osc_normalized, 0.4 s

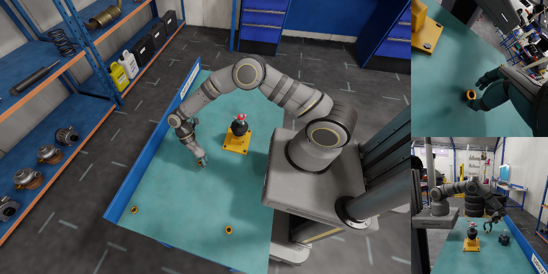R 438 48 30, 0 0 -100, -84 55 0, 33, tips 13 17 105, 18 63 106, 4 63 105. Base. Camera 266 417 747, 21 -55 -81, -95 -31 -4

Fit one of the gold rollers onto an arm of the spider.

[0.002, 0.003, -0.065, 0.000, 0.000, 0.000, 0.53, 0.004, 0.016, -0.006, 0.000, -0.018, -0.003, 0.000, -0.005, -0.002, 0.000, 0.000, 0.000]
